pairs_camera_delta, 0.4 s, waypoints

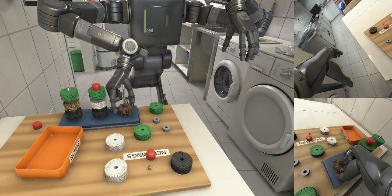R -88 26 655, 24 93 27, -69 36 -63, 49, tips 15 3 125, 15 90 125, 6 43 74, -10 40 66, -22 39 60. L 315 -164 621, -1 87 50, -20 -49 85, 96, tips 15 12 123, 21 -106 124, 4 -106 125, -13 -107 122, -28 -104 102. Base. Camera 421, 1 -87 -49

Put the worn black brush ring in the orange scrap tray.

R: position x=-1 y=+8 z=+5 rotation rx=-0.1 ry=+0.0 rz=+0.0 grip=+1 thumb thumb_x=+0 thumb_y=+0 thumb_z=+0 index index_x=+0 index_y=-1 index_z=+0 middle middle_x=+0 middle_y=+0 middle_z=+0 little little_x=+0 little_y=+0 little_z=+0 | L: position x=+0 y=+0 z=+0 | base forward=+0 left=+0 turn_left=+0.0
